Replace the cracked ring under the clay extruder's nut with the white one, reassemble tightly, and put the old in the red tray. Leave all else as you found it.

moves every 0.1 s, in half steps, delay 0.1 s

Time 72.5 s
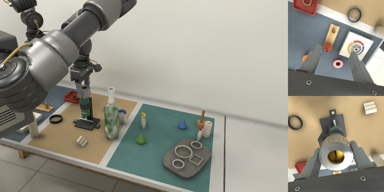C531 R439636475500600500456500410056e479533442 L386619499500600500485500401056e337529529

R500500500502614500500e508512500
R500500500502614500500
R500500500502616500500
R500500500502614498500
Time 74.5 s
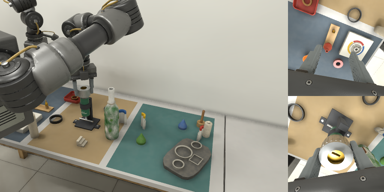C531 R439637475500600500597500524056e486545442 L386619499500600500485500401056e336529529

hold
R500500500502506498500
hold
hold
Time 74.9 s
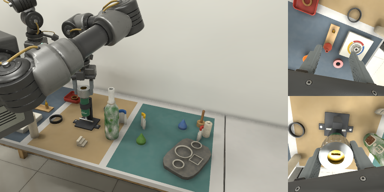C531 R439637475500600500600500503056e486545442 L386619499500600500485500401056e336529529

hold
R500500500500500500510
hold
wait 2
R500500500500476500500
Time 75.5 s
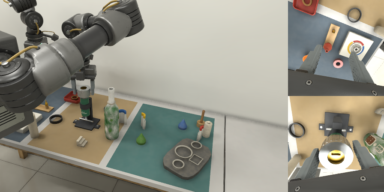C531 R439637475500600500600500502066e486545442 L386619499500600500485500401056e336529529

R500500500500432500500
R500500500500400498500e492484500
R500500500500386498500
R500498500498386500500
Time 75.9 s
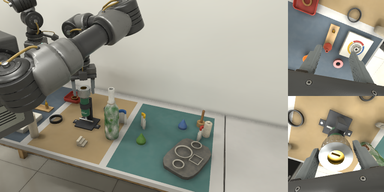C531 R439637475500600500591500541066e486544442 L386619499500600500485500401056e336529529

R500500498498386500500e492484500
R500500500500384500500
R500500500500384500500
R500500500500386500500e492484498
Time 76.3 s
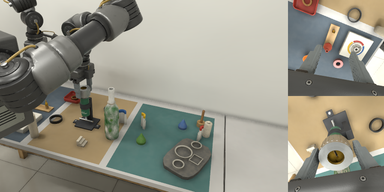C531 R440637475500600500534500594066e484541442 L386619499500600500485500401056e336529529

R500500500500386500500
R500498500500386500500
R498498500500384500500
R500500498500386498500e490482500
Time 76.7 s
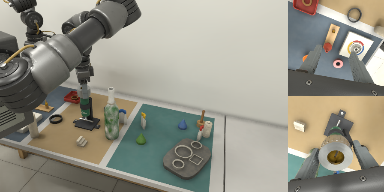C531 R439637475500600500456500590066e483538442 L386619499500600500485500401056e336529529

R500500498500386498500
R500500500500384500500
R500500500500384500500e490482498
R500500500500386500500
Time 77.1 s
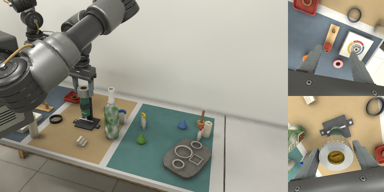C531 R439637475500600500402500521066e480534442 L386619499500600500485500401056e336529529

R500498500500386500500
R500500500498386500500
R500500500500386500500e485482501
R500500500500386500500
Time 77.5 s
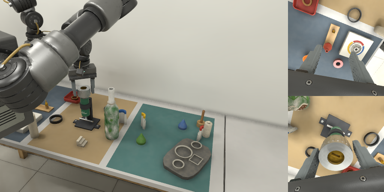C531 R440637475500600500417500444066e478531442 L386619499500600500485500401056e336529529

R500498500500386500500
R500500500500384500500
R500500500500386500500
R500500500500386500500e482482500
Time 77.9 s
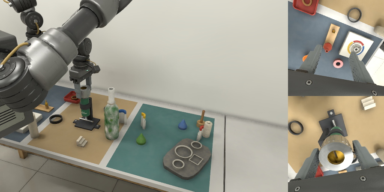C531 R439637475500600500482500402066e476528442 L386619499500600500485500401056e337529529

R500498500500384498500
R500498498500386498500
R500500498498384500500
R500500500498408500500
